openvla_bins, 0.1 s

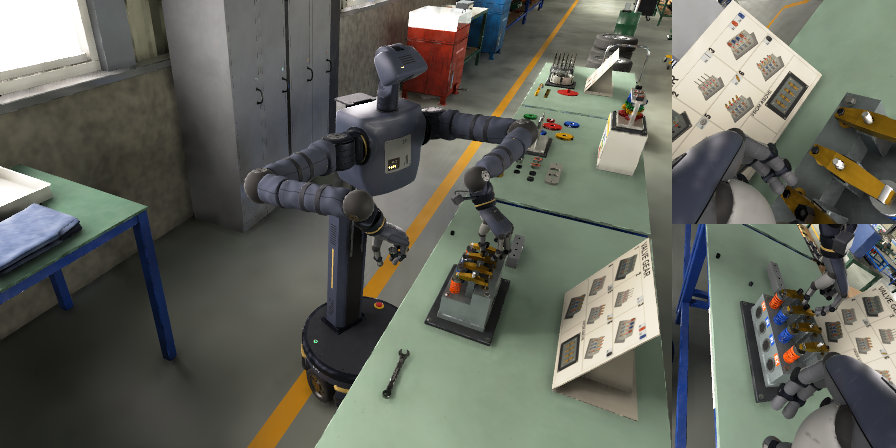R 134 95 1252, -3 85 53, 90 -20 38, 24, tips 15 27 124, 23 66 126, 7 66 126, -10 40 66, -21 39 59. L 452 85 1401, -2 85 53, -61 -43 66, 29, tips 14 -23 125, 24 -66 126, 6 -67 125, -10 -40 66, -21 -39 59. Base. Camera 1823, 3 -85 -53

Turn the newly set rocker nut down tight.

128 128 128 128 128 128 62 128 128 128 128 128 128 128 128 128 128 128 128 128 128 128 129 129 126 128 128 128 56 128 128 128 128 128 128 128 128 128 128 128 128 128 128 128 128 128 128
